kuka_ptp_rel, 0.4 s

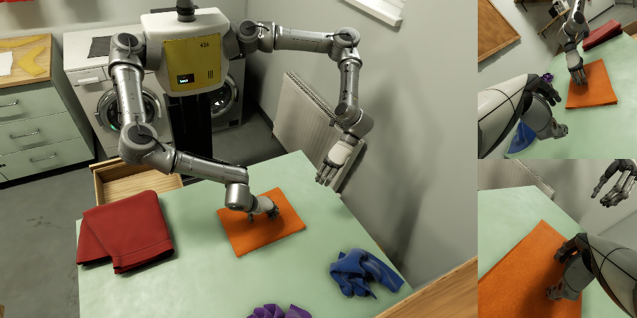R joints 75 24 -92 77 101 -32 -35, 645 81 832, 5 1 -100, -2 100 0, 60, tips 12 13 134, 25 89 136, 6 89 135, -11 89 132. L joints 62 78 -74 100 123 -34 -47, 642 336 972, 8 -15 -99, -49 85 -17, 50, tips 13 -18 134, 25 -84 135, 7 -84 135, -11 -84 132. Torso joints 781. Base. Camera 1065 -231 1748, -59 29 -75, 39 92 5

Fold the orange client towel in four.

R: PTP_REL {A1 -1.24, A2 -1.03, A3 0.08, A4 -1.92, A5 0.35, A6 0.14, A7 -1.73}
R: GRIP(60.1)
L: PTP_REL {A1 -0.02, A2 -0.12, A3 0.02, A4 -0.17, A5 0.03, A6 -0.07, A7 -0.06}
L: GRIP(50.1)
